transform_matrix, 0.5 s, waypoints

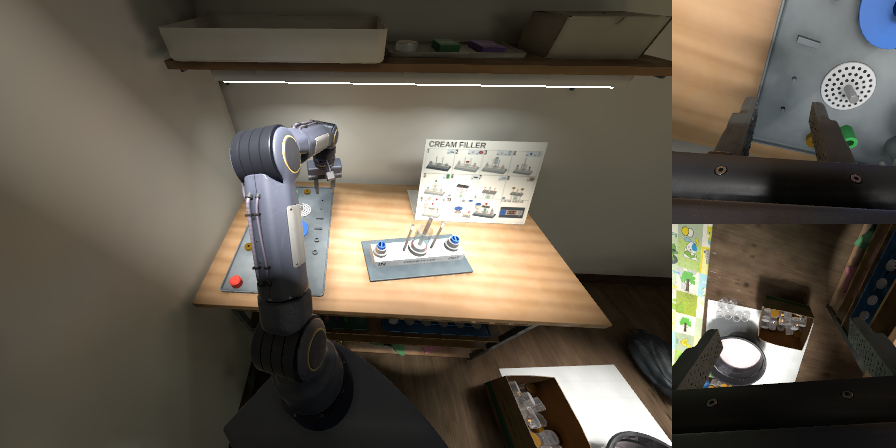R 326 -344 242, 0 0 -100, 47 88 0, 110. L 479 529 129, 9 12 -99, -79 61 0, 44. Base. Head 43 47. Camera 30 55 647, 50 46 -73, 68 -73 0
right matrix: -0.881 0.473 -0.004 0.326 0.473 0.881 -0.002 -0.344 0.002 -0.003 -1.000 0.242; gripper: 0.110
left matrix: -0.608 -0.789 0.086 0.479 -0.781 0.614 0.115 0.529 -0.143 0.003 -0.990 0.129; gripper: 0.044
base: 0.000 0.000 0.000
head: 0.750 0.824

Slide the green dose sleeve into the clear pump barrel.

right matrix: -0.881 0.473 -0.004 0.326 0.473 0.881 -0.002 -0.343 0.002 -0.004 -1.000 0.242
left matrix: -0.336 -0.939 0.069 0.460 -0.921 0.343 0.184 0.691 -0.196 -0.002 -0.981 0.067; gripper: 0.045
